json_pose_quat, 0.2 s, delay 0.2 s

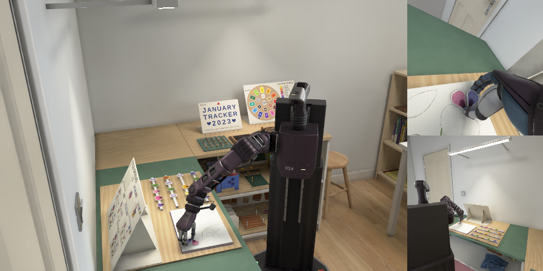R 515 -404 833, 4 4 -100, 93 -36 2, 35, tips 12 15 105, 20 63 105, 5 63 105, -8 34 53, -18 34 48. Base. Camera 1697 -6 1819, -89 -24 -39, -25 97 -3
{"arm": {"position": [0.515, -0.404, 0.833], "rotation": [0.006, -0.824, -0.566, -0.026], "gripper": 0.035, "thumb": [0.012, 0.015, 0.105], "index": [0.020, 0.063, 0.105], "middle": [0.005, 0.063, 0.105], "ring": [-0.008, 0.034, 0.053], "little": [-0.018, 0.034, 0.048]}, "base": [0.000, 0.000, 0.000]}

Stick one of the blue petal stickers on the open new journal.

{"arm": {"gripper": 0.036, "thumb": [0.012, 0.014, 0.105], "index": [0.021, 0.064, 0.106], "middle": [0.005, 0.065, 0.105], "ring": [-0.008, 0.034, 0.052], "little": [-0.017, 0.034, 0.048]}}
